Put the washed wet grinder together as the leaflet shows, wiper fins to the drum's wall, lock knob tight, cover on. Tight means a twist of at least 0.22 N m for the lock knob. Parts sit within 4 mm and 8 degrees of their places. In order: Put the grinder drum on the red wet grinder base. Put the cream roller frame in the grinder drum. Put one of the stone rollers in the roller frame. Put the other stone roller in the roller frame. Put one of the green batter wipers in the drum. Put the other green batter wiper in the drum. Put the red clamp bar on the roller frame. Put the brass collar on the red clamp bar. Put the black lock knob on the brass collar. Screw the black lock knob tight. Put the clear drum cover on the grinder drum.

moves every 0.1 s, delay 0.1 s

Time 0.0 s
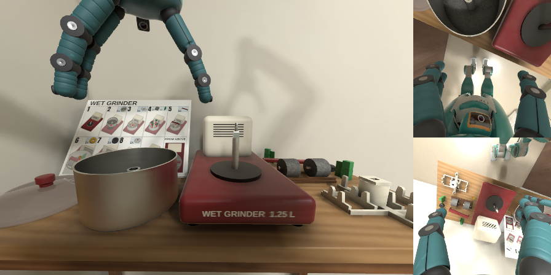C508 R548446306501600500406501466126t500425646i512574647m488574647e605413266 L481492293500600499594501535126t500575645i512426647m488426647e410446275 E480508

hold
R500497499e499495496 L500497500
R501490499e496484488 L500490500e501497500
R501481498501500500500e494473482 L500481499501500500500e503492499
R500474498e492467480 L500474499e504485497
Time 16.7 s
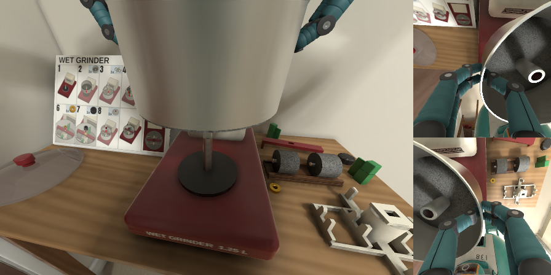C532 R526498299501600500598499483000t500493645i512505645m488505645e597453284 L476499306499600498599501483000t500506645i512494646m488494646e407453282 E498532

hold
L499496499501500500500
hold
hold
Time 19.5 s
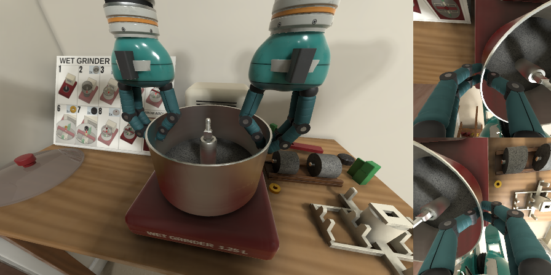C531 R526532299501600500598499483000t500493645i512505645m488505645e598472285 L476533305500600499599500483000t500506645i512493646m488494646e406470282 E498532

R500489500t500497500i500503500m500503500 L499487500t500502500i500497500m500497500
R500475500t500497500i500504500m500504500 L499472500t500503499i500496500m500496500
R502463499501502500500t500490500i500510501m500510501 L498460500t500511499i500490500m500490500
R507461497500506500500t500495500i500505501m500505501 L493456500t500513499
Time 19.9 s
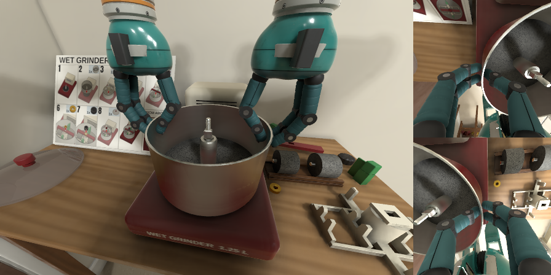C532 R526526299501600500598499483003t500489645i512508645m488508646e598469284 L475527305499600499599500483003t500510646i512491646m488491646e405467282 E498532

R520478493500518500500t500489500i500512501m500512501e519482489 L478463500t500509500i500493501m500493501
R532500488500531500500t500484500i500518500m500517500 L462473501t500502501
R539516484499537500500t500479500i500523500m500523500 L451484501500500500500
R540523484500538500500m500517500 L447490501i500499500m500499500e461489470
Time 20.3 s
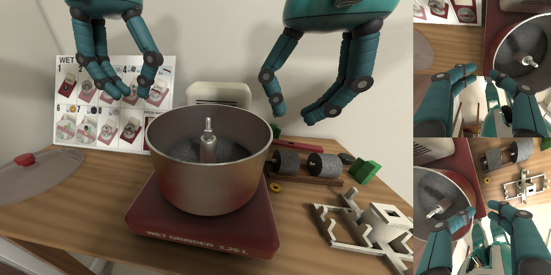C532 R534517295501600501590499457028t500476645i512521647m488521647e606462280 L466511306499600499599500483022t500521645i512482647m488482646e398459278 E498532

R540528484500538500500 L446495501
R540529484500538500500 L449497501501500500500
R539530484500537500500 L459498500
R539530484500537500500 L470499500
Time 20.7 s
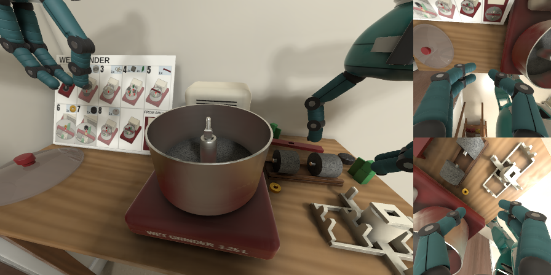C532 R552529288501600500552500415059t500461645i512537646m488537647e622464265 L443509306500600500599500483022t500520646i512481647m488481646e382455264 E498532

R539529485500536500500 L484499501
R536527486500534500500
R528522489500527500500e512492476
R520515492500519500500
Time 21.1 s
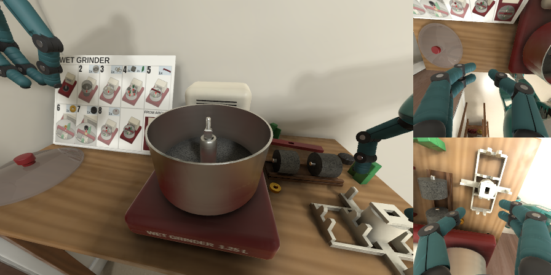C532 R568542282501600500500500400060t500461645i512538646m488537647e632463250 L435508306500600500599500483022t500520646i512481647m488481646e378455259 E498532

R510507496500510500500
hold
R500500500 L500500500
hold
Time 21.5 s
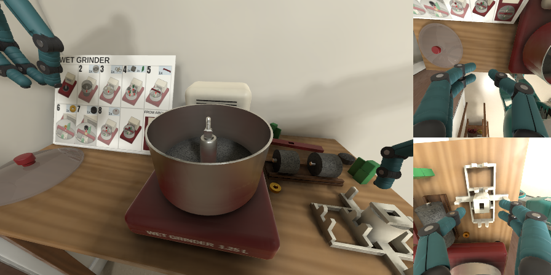C532 R574546279501600500482500402060t500461645i512538646m488537647e634461245 L435508306500600500599500483022t500520646i512481647m488481646e378455259 E498532

hold
R499511502
R498523503500500499500t500504500i500496500m500496500
R499527501t500512500i500488500m500488500
R500523501i500488500m500488500
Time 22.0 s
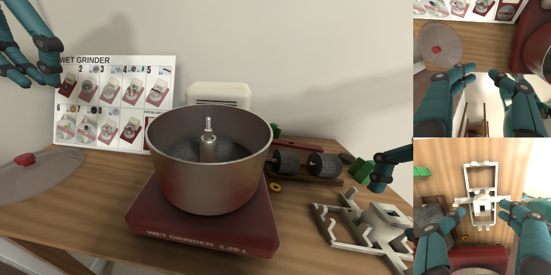C532 R573551280501600500482500402059t500462645i512537646m488537647e633465247 L435508306500600500599500483022t500520646i512481647m488481646e378455259 E498532

R500514500t500512500i500488500m500488500
Rt500504499i500497499m500497499
Rt500514496i500490497m500489497
Rt500526489i500481493m500480493
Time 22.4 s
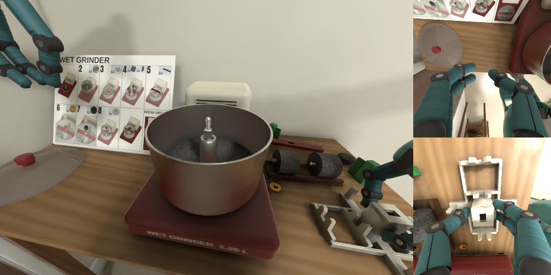C532 R573557280502600500482500402037t500472645i512526646m488527647e633469249 L435508306500600500599500483022t500520646i512481647m488481646e378455259 E498532

Rt500533485i500475491m500474490
hold
R500497500t500532485i500474491m500472490
R500486500t500527489i500478493m500476492
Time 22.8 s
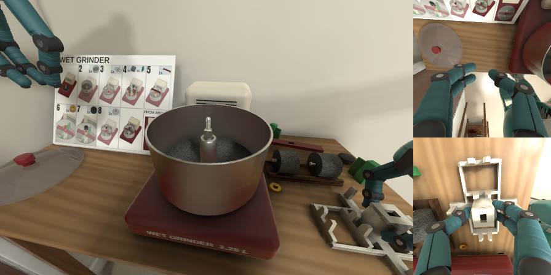C532 R573557280502600500482500402034t500475644i512525646m488526646e632469248 L435508306500600500599500483022t500520646i512481647m488481646e378455259 E498532

R500472501t500522492i500482495m500480494
R500461500
R501456500t500526489i500479493m500477492
R501455501t500529487i500476492m500475491
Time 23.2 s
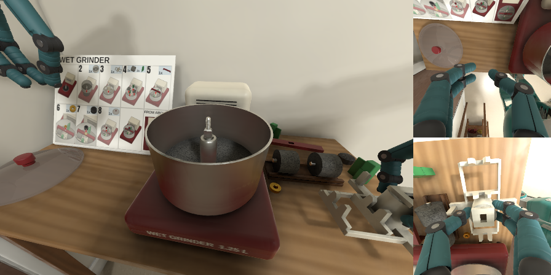C532 R573544280502600500482501402034t500475644i512525646m488526646e633463246 L435508306500600500599500483022t500520646i512481647m488481646e378455259 E498532

R500455501t500532485i500474491m500472490
R498455501
R496455502
R490456504e496486504
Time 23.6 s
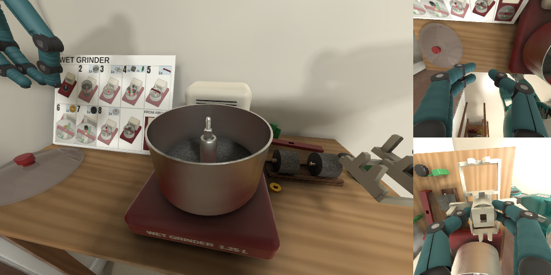C532 R573524280502600500482501402034t500475644i512525646m488526646e634453242 L435508306500600500599500483022t500520646i512481647m488481646e378455259 E498532

R483459506e491492516
R469469510e484502535
R457479514e475509551
R450487516e467511556
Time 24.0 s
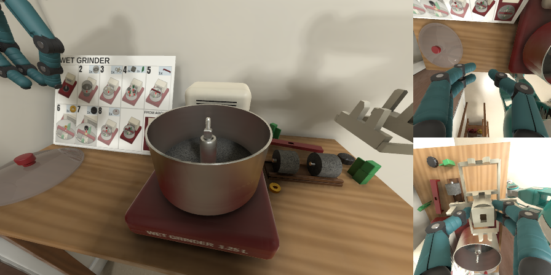C531 R562509284501600500483501402034t500475644i512525646m488526646e630450249 L435508306500600500599500483022t500520646i512481647m488481646e378455260 E498532

R448494516e461511554
R447494517e456507549
R447495516e454505544
R447495516500500501500e452503538
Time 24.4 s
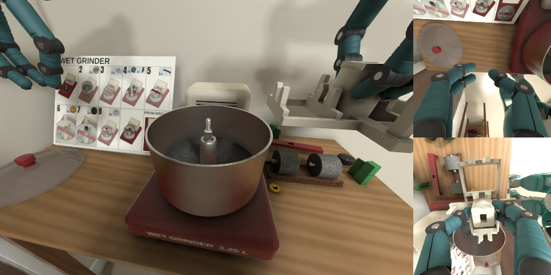C532 R540506291502600500483500402034t500475644i512525646m488526646e613454273 L435509306500600500599500483022t500520646i512481647m488481646e378455259 E498532

R447495517
R447494517
R449496515
R454504514
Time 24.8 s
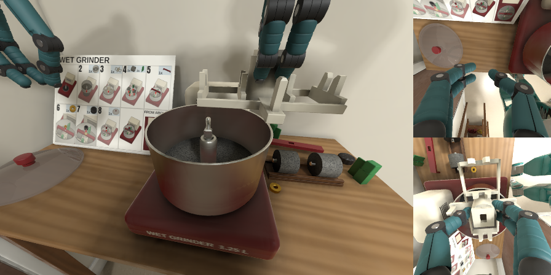C532 R517503298502600500483500402034t500475644i512525646m488526646e591455288 L435508306500600500599500483022t500520646i512481647m488481646e378455259 E498532

R462512512
R475522508
R488530504
R496531501
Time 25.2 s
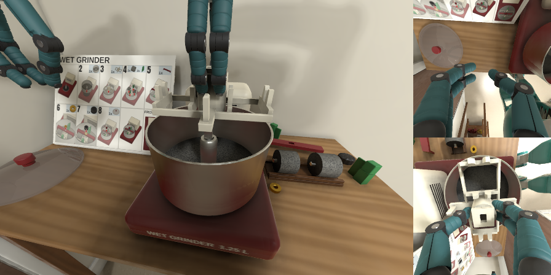C532 R502510303502600500483500402034t500475644i512525646m488526646e575458293 L435508306500600500599500483022t500520646i512481647m488481646e378455259 E498532

R499525500
R500515499
hold
hold
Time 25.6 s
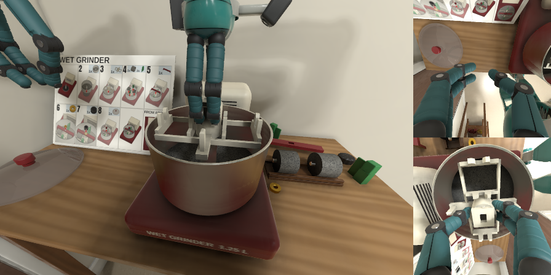C532 R502519303501600500483500402034t500475644i512525646m488526646e575464294 L435508306500600500599500483022t500520646i512481647m488481646e378455259 E498532

hold
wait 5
R500502501499502500500
R500505501499503499500
R500514500499502499500
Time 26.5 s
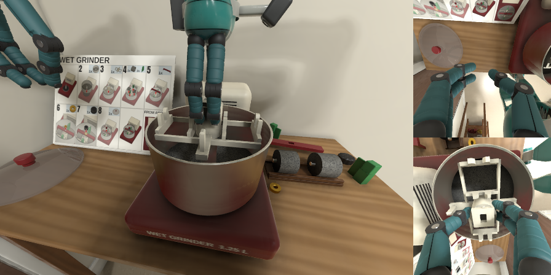C532 R502519303501600500481500402034t500475644i512525646m488526646e575464294 L435508306500600500599500483022t500520646i512481647m488481646e378455259 E498532

R500522500
R500526500
R500525500
R500521499
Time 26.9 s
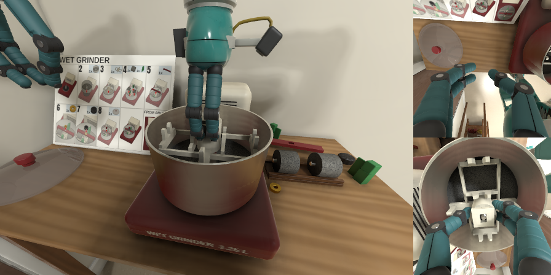C532 R502528304502600499480499402034t500475644i512525646m488526646e574469294 L435508306500600500599500483022t500520646i512481647m488481646e378455259 E498532

R500515500
R500507500
R500502500
hold
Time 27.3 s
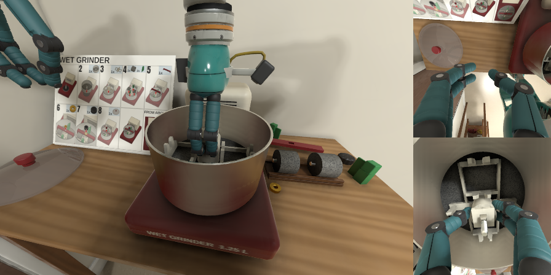C532 R502534304502600499480499402034t500475644i512525646m488526646e574472293 L435508306500600500599500483022t500520646i512481647m488481646e378455259 E498532

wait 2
Rt500517494i500486496m500485496
R500500500t500499500i500499500m500499500
Rt500499500i500501500m500501500
R500498500t500498500i500503500m500503500
R501488500t500498500i500504500m500504500
R501476500t500493500i500508500m500507500
R500465501
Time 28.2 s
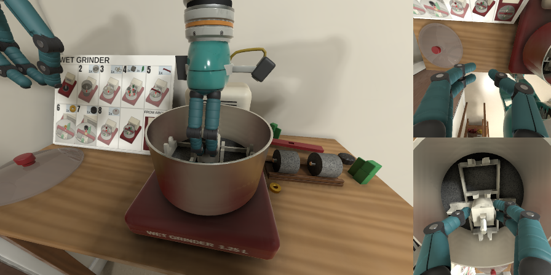C532 R502532303502600499480499402040t500471645i512528646m488529647e574471293 L435508306500600500599500483022t500520646i512481647m488481646e378455259 E498532

R502459501t500495501
R514463504500499502500i500502500
R528472507500499503500t500495501i500504500m500504500
R539484510500499504500t500489500i500511500m500511500
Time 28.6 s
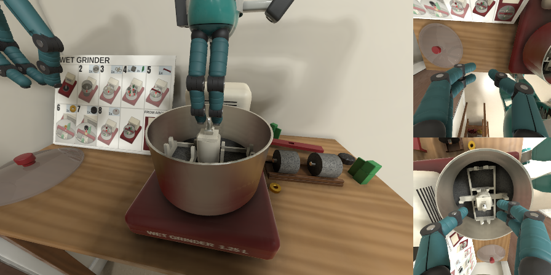C532 R504516304501600499480499402052t500465645i512534646m488534647e578463293 L435508306500600500599500483022t500520646i512481647m488481646e378455259 E498532

R546494512501498504500
R549502513501498505500
R549506513501498505500
R548510512501498505500e543501472
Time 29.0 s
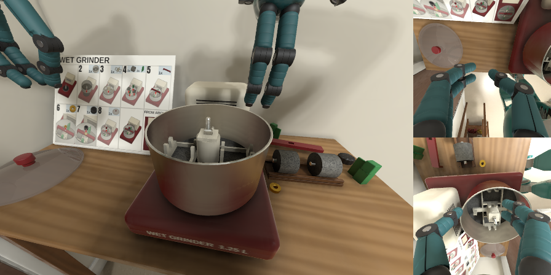C532 R523512309494600500483499402072t500455645i512544646m488544647e597462286 L435508306500600500599500483022t500520646i512481647m488481646e378455259 E498532

R547514512501498504500
R542519511501498504500
R536525509501498503500
R527530507501499502500
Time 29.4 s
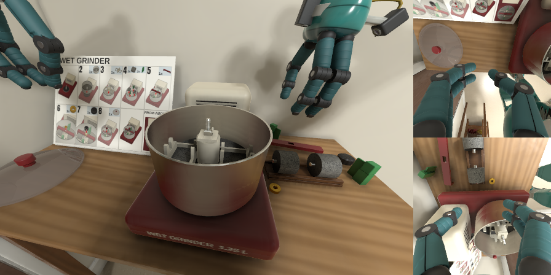C532 R545520314486599501486499401074t500454645i512545646m488545647e616465271 L435509306500600500599500483022t500520646i512481647m488481646e378455259 E498532

R518535505501500502500
R509539502
R502539500
R499533499
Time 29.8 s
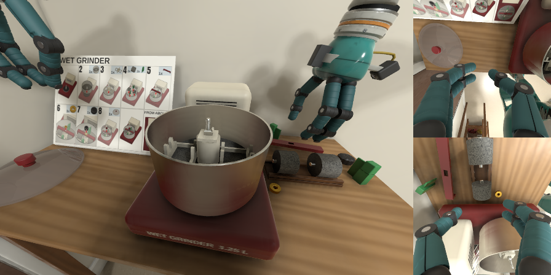C532 R552534316484599502487500401074t500454645i512545646m488545647e619470268 L435509306500600500599500483022t500520646i512481647m488481646e378455259 E498532

R500525500
R500514500
hold
hold
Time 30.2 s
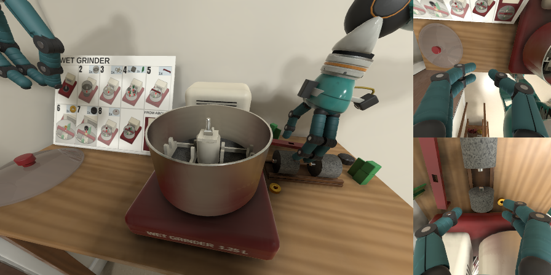C532 R551545316484599502487500401074t500454645i512545646m488545647e618475269 L435508306500600500599500483022t500520646i512481647m488481646e378455259 E498532

hold
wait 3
R500508500
R500517500
R499523500
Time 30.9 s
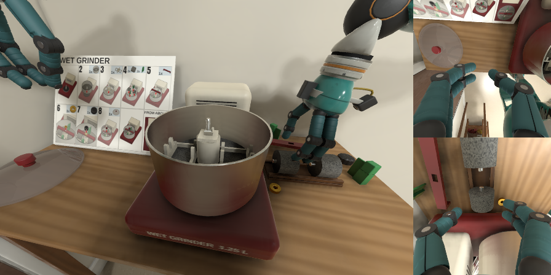C532 R551547316484599502487500401074t500454645i512545646m488545647e618477269 L435508306500600500599500483022t500520646i512481647m488481646e378455259 E498532

R499523501t500505500i500495500m500496500
R499520500t500512500i500488500m500488500
R499516500t500512500i500488500m500488500
R500509500t500511500i500489500m500488500
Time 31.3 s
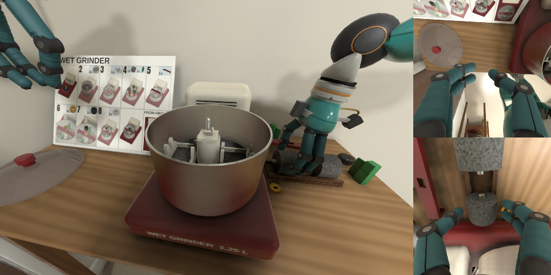C532 R551556316484599502487500401065t500459645i512541646m488541647e616481269 L435509306500600500599500483022t500520646i512481647m488481646e378455259 E498532

Rt500507499i500495499m500495499
Rt500520495i500485497m500486497
Rt500533489i500476494m500476494
Rt500535487i500474493m500474493
Rt500536486i500471492m500472492
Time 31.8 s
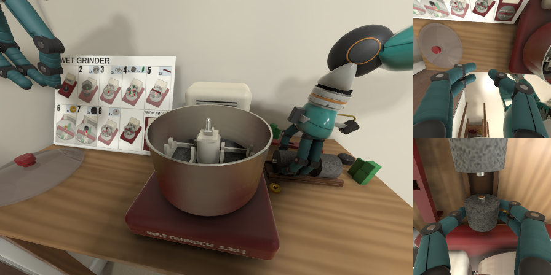C532 R551558316484599502487500401052t500466645i512535646m488534646e616482269 L435509306500600500599500483022t500520646i512481647m488481646e378455259 E498532

R500499500m500471492e500496501
R500488500
R500474501
R500462501
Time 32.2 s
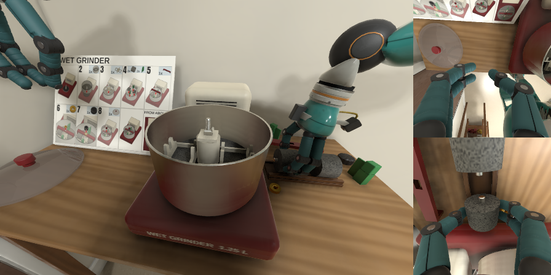C532 R551554316484599502487500401051t500466645i512535646m488534646e616481269 L435509306500600500599500483022t500520646i512481647m488481646e378455259 E498532

R500457500
R500455501
R499456501
R498457500
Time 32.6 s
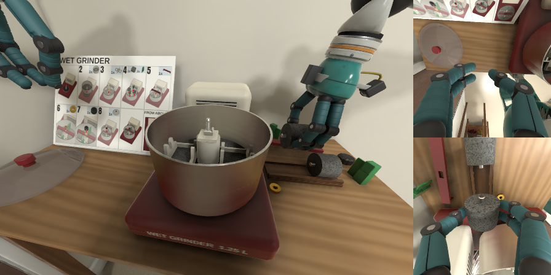C532 R551536316484599502487500401051t500466645i512535646m488534646e618472269 L435508306500600500599500483022t500520646i512481647m488481646e378455259 E498532

R495457499
R489460498
R480463497
R470467495e483486516
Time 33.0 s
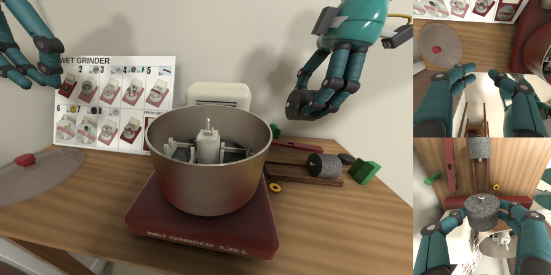C532 R547519315484599502487500401051t500466645i512535646m488534646e618465270 L435508306500600500599500483022t500520646i512481647m488481646e378455259 E498532

R462472494500501500500e477488520
R456480492e472493523
R451486491500501500500e467496525
R449491490e463497525
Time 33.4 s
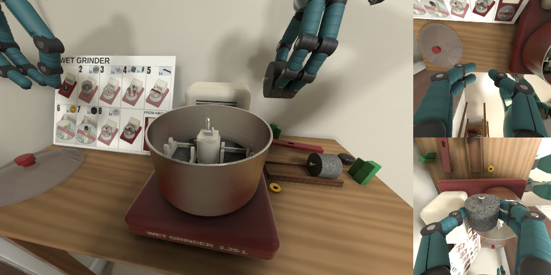C532 R530508313484599503486500401051t500466645i512535646m488534646e608460278 L435508306500600500599500483022t500520646i512481647m488481646e378455259 E498532

R449493490500501501500
R449496490500501501500
R449499491500501500500
R453503491
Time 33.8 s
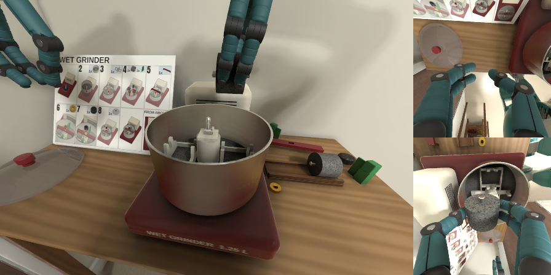C532 R505506308484599503484501401051t500466645i512535646m488534646e586459290 L435508306500600500599500483022t500520646i512481647m488481646e378455259 E498532

R459508492
R468515494500501501500
R477521495
R488527497
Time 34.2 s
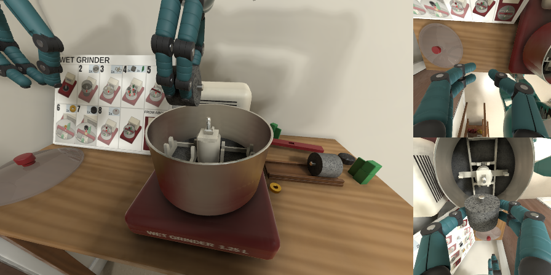C532 R491511306484599503483500401051t500466645i512535646m488534646e575461293 L435508306500600500599500483022t500520646i512481647m488481646e378455259 E498532

R496531499
R499529499
R500523499
R500513500
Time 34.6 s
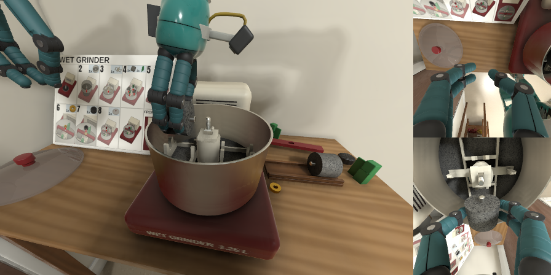C532 R489523305484599503483500401051t500466645i512535646m488534646e572468294 L435508306500600500599500483022t500520646i512481647m488481646e378455259 E498532

hold
hold
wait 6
R500503499
R501507499500499500500
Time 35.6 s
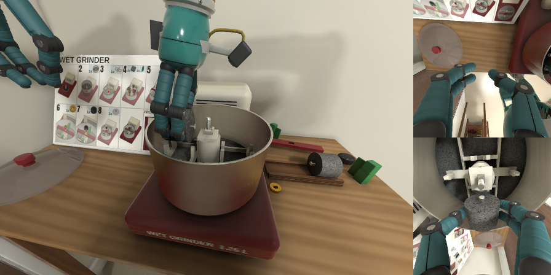C532 R489526305484599503483501401051t500466645i512535646m488534646e572470294 L435508306500600500599500483022t500520646i512481647m488481646e378455259 E498532

R501508499500499501500
R500507500
hold
R500501500
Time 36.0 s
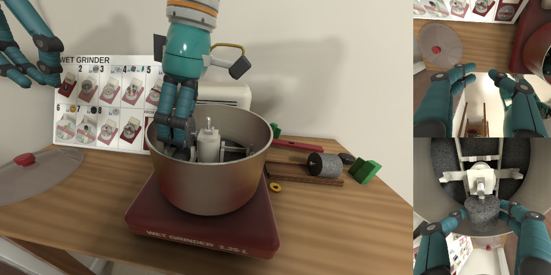C532 R489530305483599503484500401051t500466645i512535646m488534646e573472294 L435508306500600500599500483022t500520646i512481647m488481646e378455259 E498532

hold
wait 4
R500509500
R500519500
R500520499
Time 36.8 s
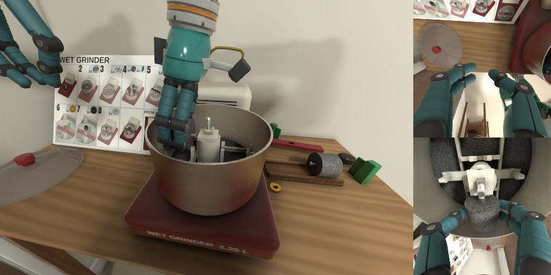C532 R489531305483598503484501401051t500466645i512535646m488534646e573473293 L435508306500600500599500483022t500520646i512481647m488481646e378455259 E498532

R500513500
R500506500
hold
hold
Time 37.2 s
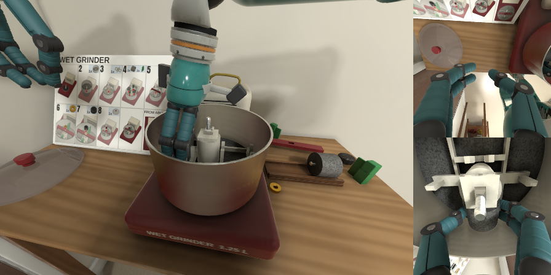C532 R489538305483599503484500401051t500466645i512535646m488534646e573477293 L435508306500600500599500483022t500520646i512481647m488481646e378455259 E498532

hold
R500500500
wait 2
Rt500527492i500477495m500478495
Rt500509498i500492499m500492499
Rt500499500i500501500m500501500
R500497500t500498500i500502500m500502500
R500486500t500497500i500503500m500503500
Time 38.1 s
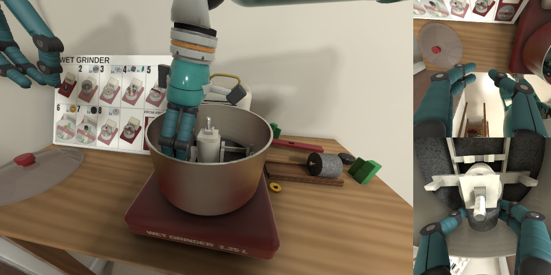C532 R489538305483599503484500401054t500465645i512536646m488535647e572477293 L435508306500600500599500483022t500520646i512481647m488481646e378455259 E498532

R500472500t500497500i500504500m500504500
R501460500t500494500i500505500m500505500
R504456501
R515459502500499498500
